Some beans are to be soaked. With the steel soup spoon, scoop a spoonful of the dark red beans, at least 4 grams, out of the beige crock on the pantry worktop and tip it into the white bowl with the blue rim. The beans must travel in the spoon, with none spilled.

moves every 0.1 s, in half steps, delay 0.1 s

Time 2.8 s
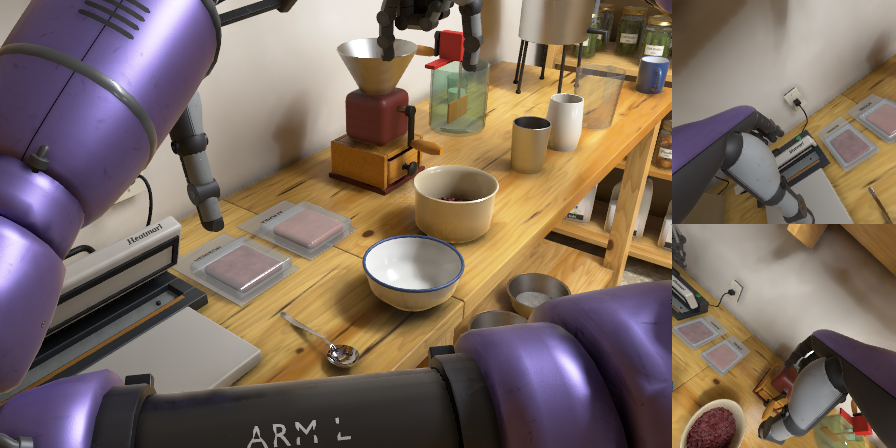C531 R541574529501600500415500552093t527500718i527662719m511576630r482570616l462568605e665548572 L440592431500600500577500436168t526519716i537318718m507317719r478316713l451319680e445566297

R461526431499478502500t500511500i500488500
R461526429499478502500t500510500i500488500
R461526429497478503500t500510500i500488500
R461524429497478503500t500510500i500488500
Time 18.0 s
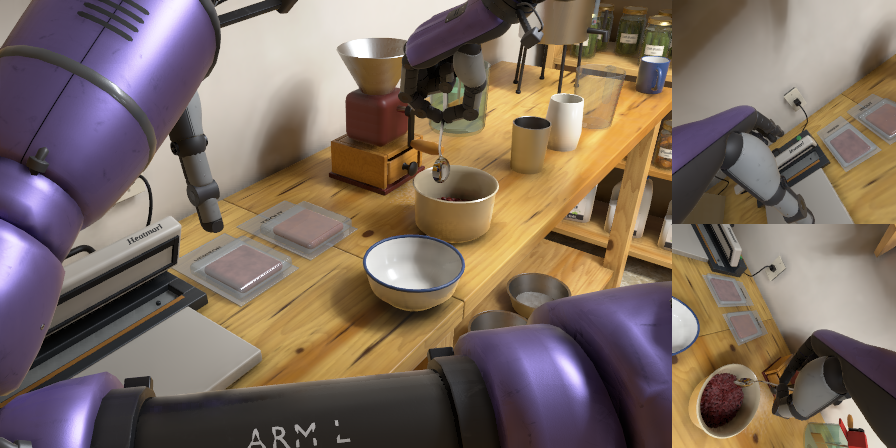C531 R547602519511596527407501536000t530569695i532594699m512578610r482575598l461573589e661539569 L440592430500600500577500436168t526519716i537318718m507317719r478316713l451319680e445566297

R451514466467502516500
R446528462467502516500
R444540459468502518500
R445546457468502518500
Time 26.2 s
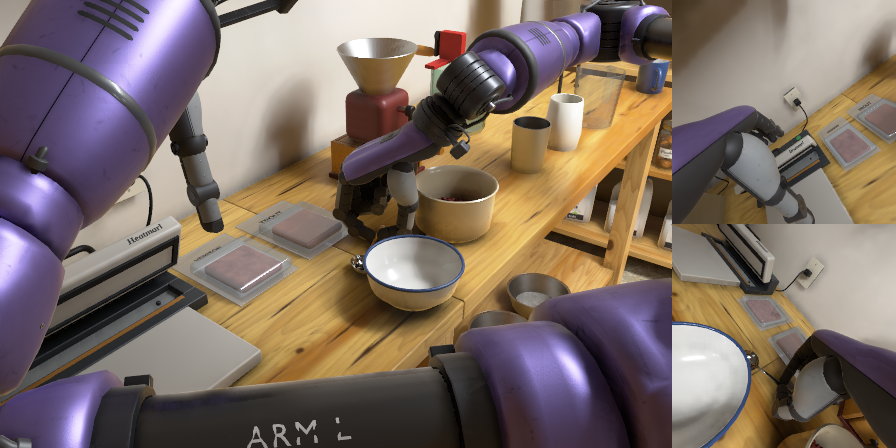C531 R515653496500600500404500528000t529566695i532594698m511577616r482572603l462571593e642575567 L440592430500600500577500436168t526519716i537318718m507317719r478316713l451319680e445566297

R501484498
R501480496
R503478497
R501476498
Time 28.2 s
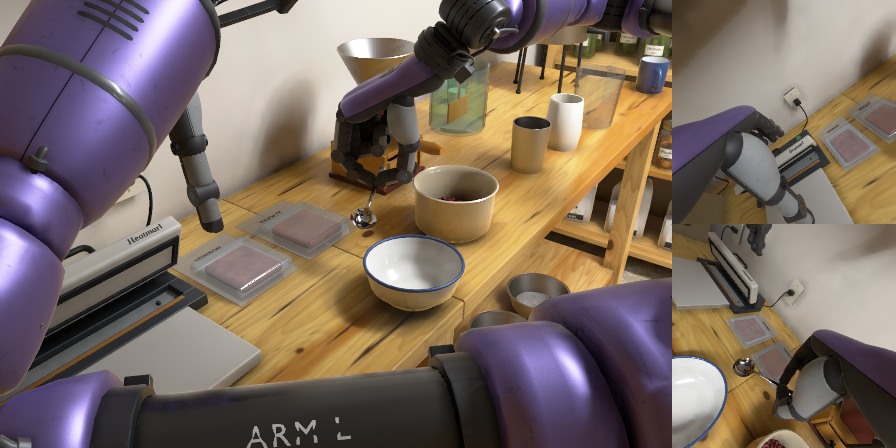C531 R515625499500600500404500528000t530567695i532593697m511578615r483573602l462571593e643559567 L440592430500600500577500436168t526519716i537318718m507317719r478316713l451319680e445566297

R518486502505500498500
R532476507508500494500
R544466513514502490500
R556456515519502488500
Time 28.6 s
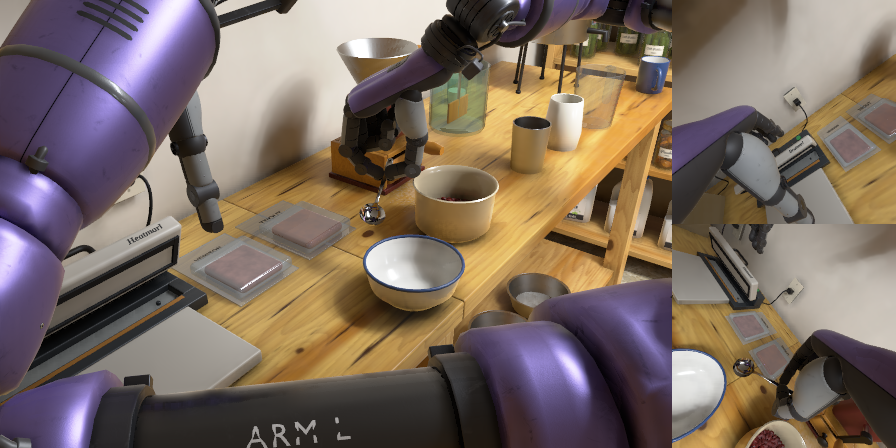C531 R520621501502600505404501529000t530567695i532593697m511578615r483573602l462571593e644556568 L440592430500600500577500436168t526519716i537318718m507317719r478316713l451319680e445566297

R564454516520502484500
R567454519523502483500
R569456520524502481500
R573462521526502480500i500498500
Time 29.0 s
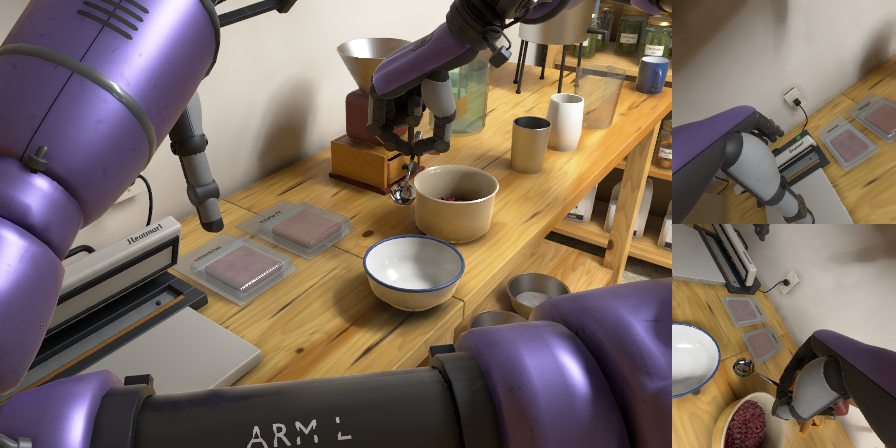C531 R534612507510597521405504531000t530567695i532593697m511578615r483573602l462571593e647546567 L440592430500600500577500436168t526519716i537318718m507317719r478316713l451319680e445566297

R573466521527502478500e488450485
R571472523527502478500
R563476526526502480500t500503499i500497499e488444479
R548486532528502480500e490424473
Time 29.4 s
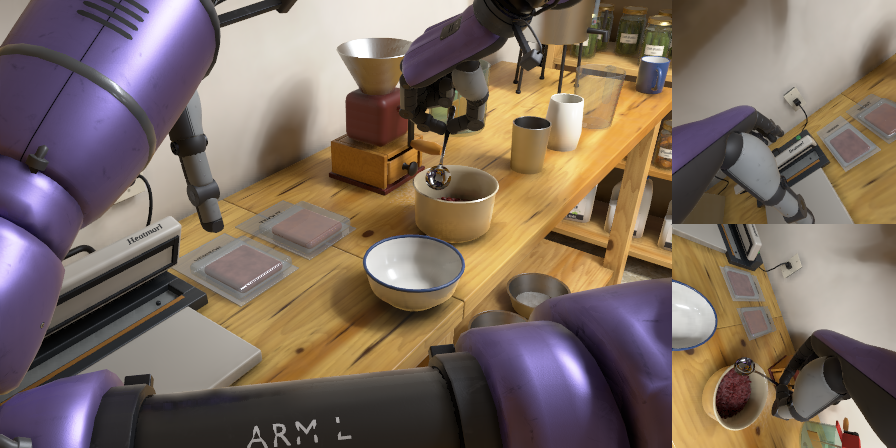C531 R551605514522590539406508533000t530567695i532593698m511578614r483573602l462571593e648534565 L440592430500600500577500436168t526519716i537318718m507317719r478316713l451319680e445566297

R535492538529502483500t500503499e487412464
R523498538528502487500i501496498m500500499r500501499l501501499e482428466
R513500534525502490500t500504499m500500498r499502497l500501498e480446472
R508500526517500493500m500501497r499502497l500501497e480464474
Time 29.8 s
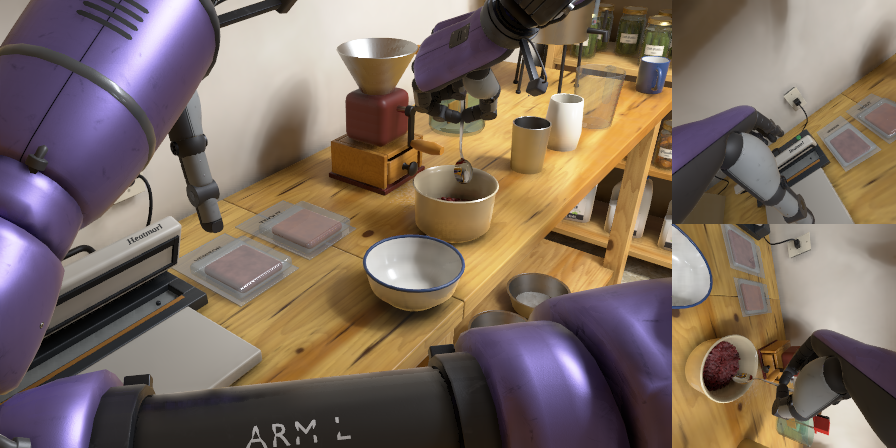C531 R557603523529579554407510536000t530568695i532593698m511578614r483573602l462572593e648516558 L440592430500600499577500436168t526519716i537318718m507317719r478316713l451319680e445566297

R504500514510500497500e488478485
R503498503504500499500t500503499m500501498r500501498e491494495
hold
hold
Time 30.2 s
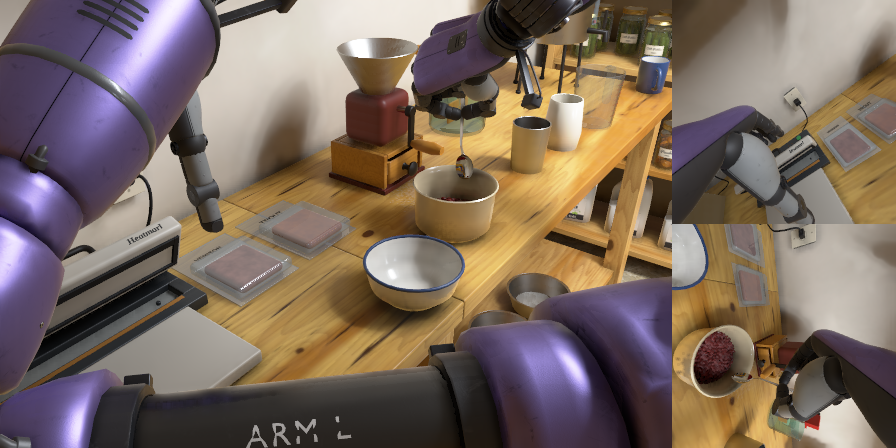C531 R558603527532573561408509538000t530569695i532593699m512579611r482575599l461573590e646509554 L440592430500600500577500436168t526519716i537318718m507317719r478316713l451319680e445566297

R501498498
hold
R493494491497500501500
R481492483494500504500
R461486472488502509500
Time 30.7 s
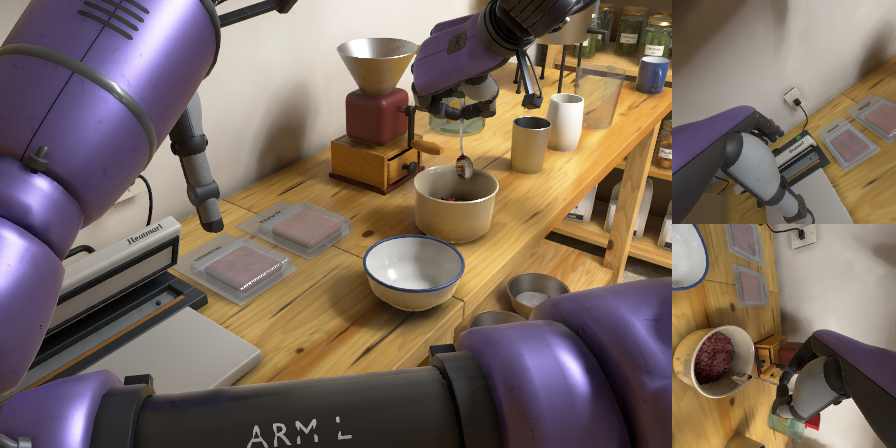C531 R558603527532573560408509537000t530569695i532593699m512579610r482575599l461573590e646509554 L440592430500600500577500436168t526519716i537318718m507317719r478316713l451319680e445566297

R446482460483504511500
R436480452480504514500
R431486448480504516500
R429500448480502516500
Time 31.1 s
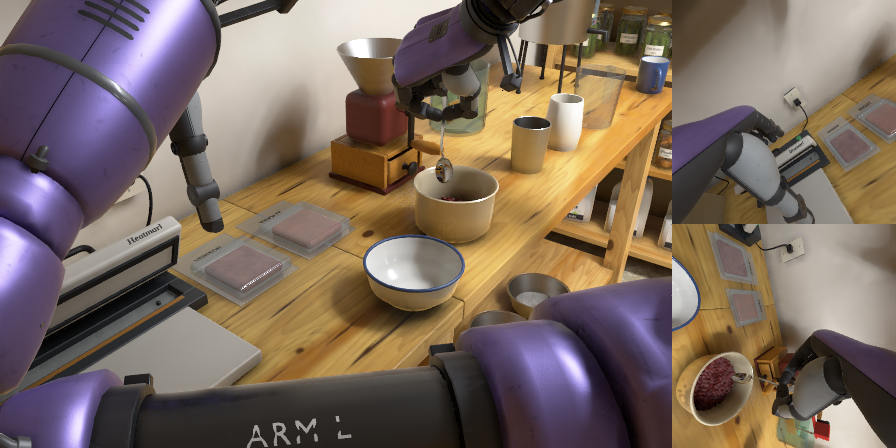C531 R546601518528582550408507539000t530569695i532593699m512579610r482575599l461573590e641509552 L440592430500600500577500436168t526519716i537318718m507317719r478316713l451319680e445566297

R432514446481502517500
R433522445483502517500e453536496
R433528445483502517500e453540496
R438534448481502517500
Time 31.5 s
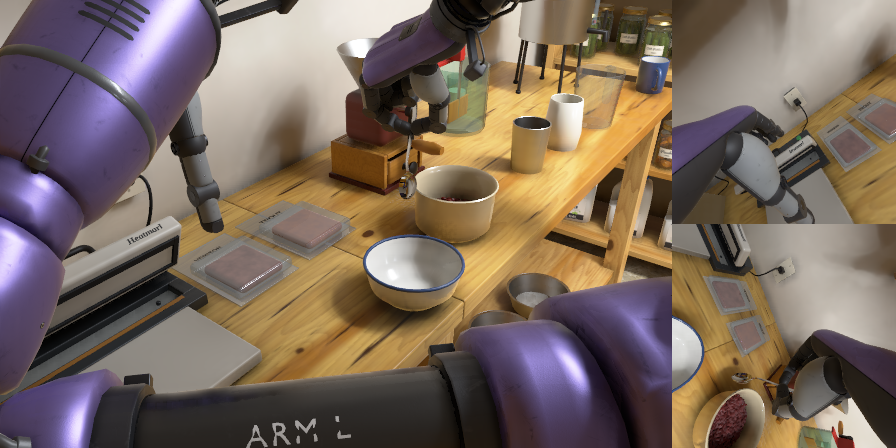C531 R530604506521590537409504541000t530569695i532593699m512579610r482575599l461573590e631513550 L440592430500600500577500436168t526519716i537318718m507317719r478316713l451319680e445566297

R443544457480500516500
R455554471477500517500
R466564482475500517500
R476572490473500518500
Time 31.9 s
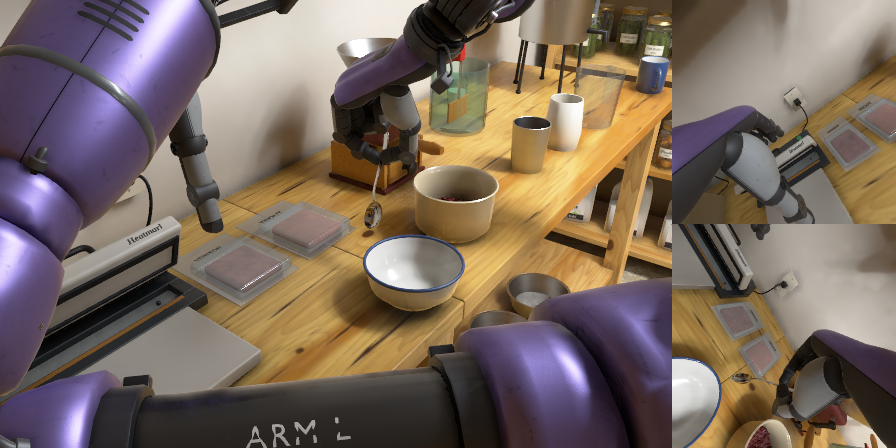C531 R517613495513596524410502543000t530569695i532593699m512579610r482575599l461573590e623522550 L439592430500600500577500436168t526519716i537318718m507317719r478316713l451319680e445566297

R480576495470500519500
R489572502470500519500
R495564507468500518500
R503556510467500520500
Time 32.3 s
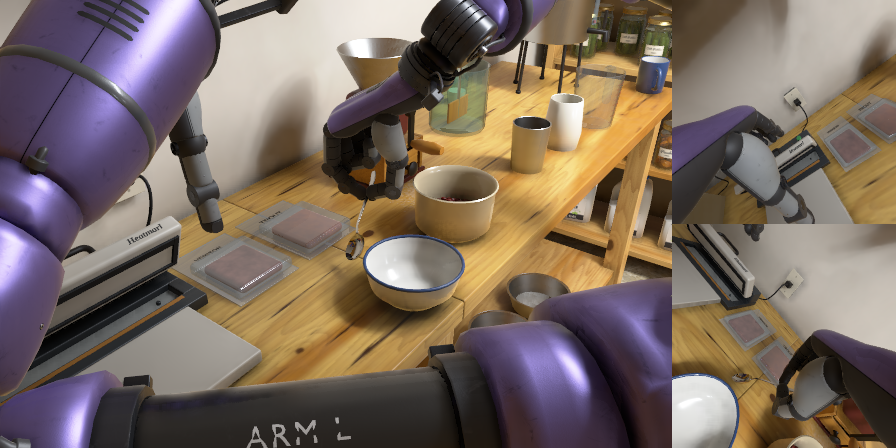C531 R511630493504600504409502542000t530569695i532593699m512579610r482575599l461573590e629539559 L439592430500600500577500436168t526519716i537318718m507317719r478316713l451319680e445566297

R510550514467500520500
R512546515468500518500t500502500i501495497m500500499r500501499l501501499
R512542515471502515500e573574528
R509534510481502510500
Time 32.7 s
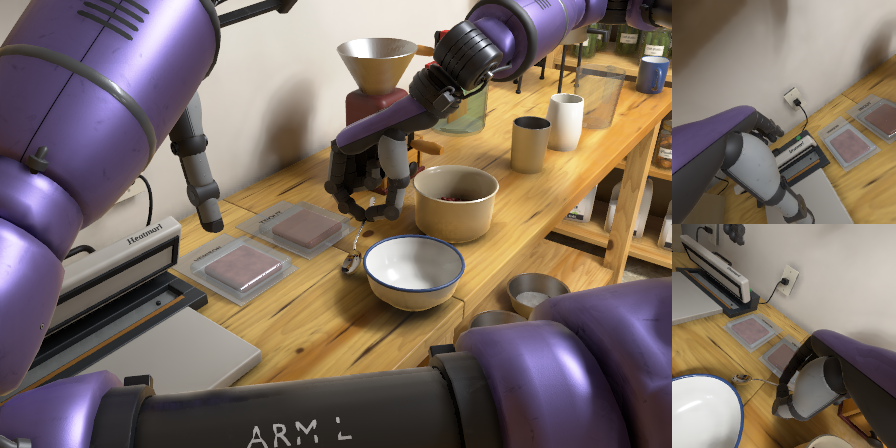C531 R510641494492598480409501541000t530569695i532593699m512579610r482575598l461573589e646557568 L440592430500600500576500436168t526519716i537318718m507317719r478316713l451319680e445566297

R507528505492502506500
R504518501502502501500
R505518498510500497500
R501514496520500492500
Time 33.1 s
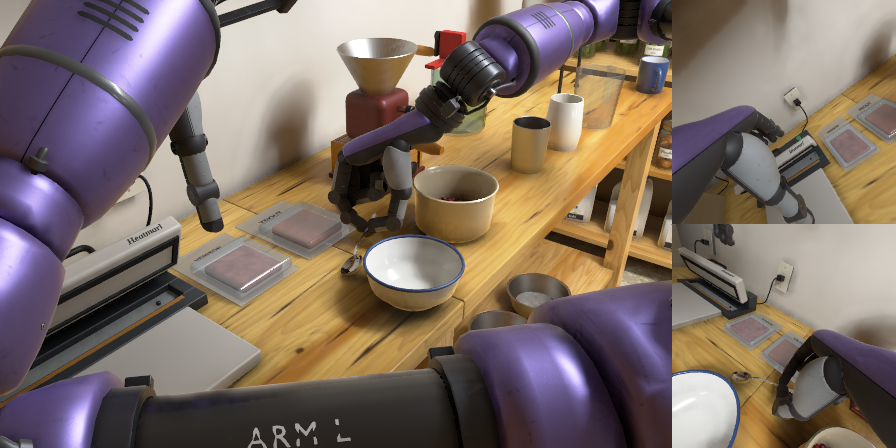C531 R511647495488595472409501542000t530568695i532593698m512579609r483576598l462574589e653564570 L440592430500600500577500436168t526519716i537318718m507317719r478316713l451319680e445566297

R500512494525500488500
R500508494528500487500m500499502r499499501l501499502
R502508494528500487500m500499503r500499502
R501506496523500489500m500499504r500499503l501499503
